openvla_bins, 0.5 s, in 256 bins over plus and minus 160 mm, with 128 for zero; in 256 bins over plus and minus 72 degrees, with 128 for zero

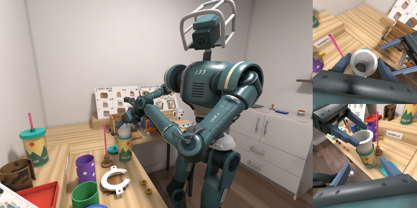R -154 124 920, -18 71 -68, -98 -6 20, 88. L -177 112 816, -61 54 58, 59 -18 79, 79. Base. Camera 517, 2 -97 -23

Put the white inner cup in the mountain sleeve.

128 128 128 128 128 128 205 127 162 136 128 128 128 177 128 128 128
